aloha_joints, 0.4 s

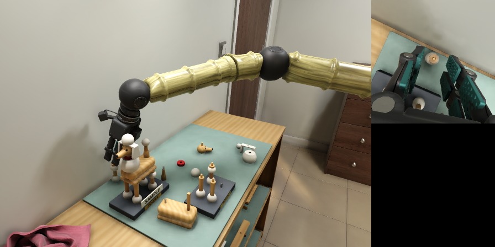R joints 99 21 72 55 87 70 56, 1068 -178 121, 35 -12 -93, -33 -94 0, 38. Torso joints 577. Camera 817 497 549, 4 -91 -42, -100 -5 2
[1.721, 0.363, 1.258, 0.962, 1.522, 1.217, 0.972, 0.34, 0.577]

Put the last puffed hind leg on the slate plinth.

[1.674, 0.341, 1.249, 0.908, 1.515, 1.175, 0.953, 0.34, 0.577]
